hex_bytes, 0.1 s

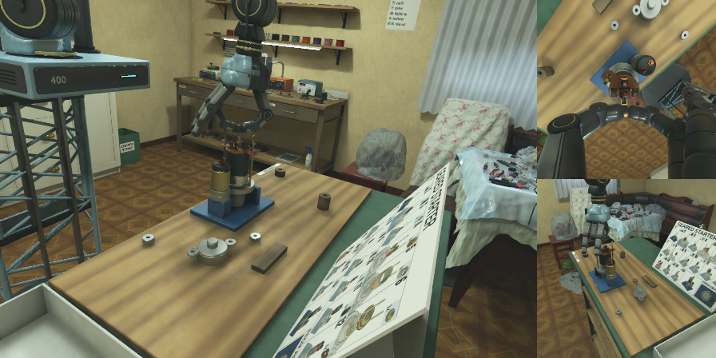R -56 204 784, -7 100 -2, -97 -8 -22, 4, tips 0 -16 157, 30 99 175, 0 11 159, -30 99 175. Base. Camera 426, 4 38 92, 100 -10 0

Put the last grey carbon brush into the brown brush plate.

7F87F8845800800800FFF800800800800800800800800800800800800800800800
